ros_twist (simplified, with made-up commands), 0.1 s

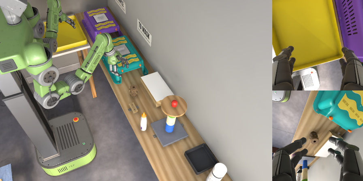R 518 -98 190, 32 -19 -93, 83 53 18, 61, tips 18 -38 146, 18 39 147, -18 38 146, -18 -38 146. L 297 576 160, 14 23 -96, 96 -26 8, 126, tips 18 74 147, 18 -74 147, -18 -74 147, -18 74 147. Base. Camera 161 -1120 1256, 27 59 -76, 91 -41 0

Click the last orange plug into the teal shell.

right_twist: {linear: {x: -0.005, y: -0.009, z: 0.008}, angular: {x: 0.02, y: -0.03, z: -0.03}}
right_gripper: {position: 0.060}
right_thumb: {thumb_x: 0.000, thumb_y: 0.000, thumb_z: 0.000}
right_index: {index_x: 0.000, index_y: 0.000, index_z: 0.000}
right_middle: {middle_x: 0.000, middle_y: 0.000, middle_z: 0.000}
right_ring: {ring_x: 0.000, ring_y: 0.000, ring_z: 0.000}
left_twist: {linear: {x: 0.000, y: 0.000, z: 0.000}, angular: {x: 0.00, y: 0.00, z: 0.00}}
left_gripper: {position: 0.126}
left_thumb: {thumb_x: 0.000, thumb_y: 0.000, thumb_z: 0.000}
left_index: {index_x: 0.000, index_y: 0.000, index_z: 0.000}
left_middle: {middle_x: 0.000, middle_y: 0.000, middle_z: 0.000}
left_ring: {ring_x: 0.000, ring_y: 0.000, ring_z: 0.000}
cmd_vel: {linear: {x: 0.000, y: 0.000}, angular: {z: 0.00}}
